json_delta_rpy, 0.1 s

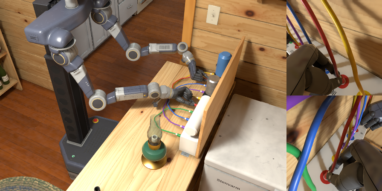R 695 -19 64, 94 -18 -30, 13 97 -18, 0, tips 16 37 124, 16 54 126, 7 43 65, -10 40 58, -21 40 52. L 728 211 64, 97 1 -26, 13 86 50, 0, tips 15 -37 125, 17 -53 126, 6 -44 64, -10 -41 58, -21 -41 52. Base. Camera 842 -1230 1235, -25 69 -68, 94 33 -1

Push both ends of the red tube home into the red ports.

{"right": {"position": {"x": -0.3, "y": -0.1, "z": 0.0}}, "left": {"position": {"x": -0.6, "y": -0.2, "z": -0.5}}}
